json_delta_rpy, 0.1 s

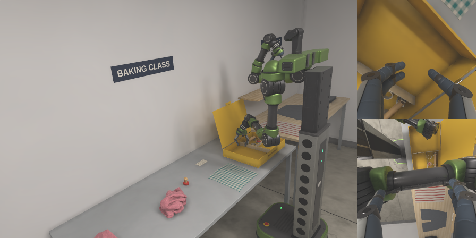R 264 -215 734, 0 0 -100, 100 0 0, 126, tips 0 -75 146, 12 74 147, -12 74 147. L 428 61 113, 0 0 -100, 81 58 0, 46, tips 0 32 145, 12 -31 146, -12 -31 146. Base. Camera -645 1680 1040, 72 -62 -32, -68 -73 -10

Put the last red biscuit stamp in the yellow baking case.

{"right": {"position": {"x": 0.0, "y": 0.3, "z": 0.1}}, "left": {"position": {"x": 0.2, "y": 21.8, "z": -0.3}, "rotation": {"roll": 0.0, "pitch": 0.0, "yaw": 2.0}}}
